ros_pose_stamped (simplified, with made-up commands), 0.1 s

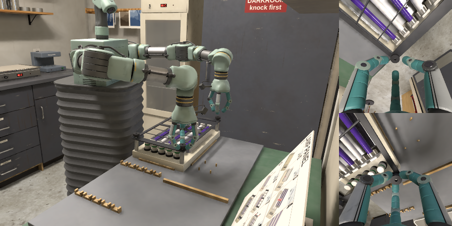R 518 -375 964, 0 -1 -100, 26 -96 1, 20, tips 0 -16 146, 15 9 146, -17 10 146. L 616 -16 999, 0 0 -100, -84 54 0, 36, tips 0 26 147, 22 -13 147, -22 -13 147. Base. Camera 675 -1228 1359, -23 93 -30, 97 24 2
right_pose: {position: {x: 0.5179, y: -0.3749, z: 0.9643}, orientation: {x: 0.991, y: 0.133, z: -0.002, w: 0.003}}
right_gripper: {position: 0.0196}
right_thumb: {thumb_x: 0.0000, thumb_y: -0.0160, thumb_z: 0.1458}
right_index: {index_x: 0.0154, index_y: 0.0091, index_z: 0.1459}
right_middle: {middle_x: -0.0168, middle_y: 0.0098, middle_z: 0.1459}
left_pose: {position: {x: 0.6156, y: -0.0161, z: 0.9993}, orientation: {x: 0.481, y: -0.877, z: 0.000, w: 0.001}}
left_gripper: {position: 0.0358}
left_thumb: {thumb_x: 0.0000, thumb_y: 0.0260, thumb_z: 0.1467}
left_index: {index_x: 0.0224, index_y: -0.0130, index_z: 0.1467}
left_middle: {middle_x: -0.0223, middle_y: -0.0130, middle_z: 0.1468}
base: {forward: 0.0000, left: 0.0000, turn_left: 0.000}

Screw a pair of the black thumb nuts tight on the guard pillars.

right_pose: {position: {x: 0.5178, y: -0.3760, z: 0.9628}, orientation: {x: 0.991, y: 0.132, z: -0.003, w: 0.004}}
right_gripper: {position: 0.0048}
right_thumb: {thumb_x: 0.0000, thumb_y: -0.0046, thumb_z: 0.1400}
right_index: {index_x: -0.0003, index_y: 0.0022, index_z: 0.1379}
right_middle: {middle_x: 0.0005, middle_y: 0.0003, middle_z: 0.1363}
left_pose: {position: {x: 0.6158, y: -0.0167, z: 0.9745}, orientation: {x: 0.481, y: -0.877, z: 0.000, w: 0.000}}
left_thumb: {thumb_x: 0.0000, thumb_y: 0.0259, thumb_z: 0.1469}
left_index: {index_x: 0.0223, index_y: -0.0124, index_z: 0.1469}
left_middle: {middle_x: -0.0223, middle_y: -0.0124, middle_z: 0.1469}
base: {forward: 0.0000, left: 0.0002, turn_left: 0.000}
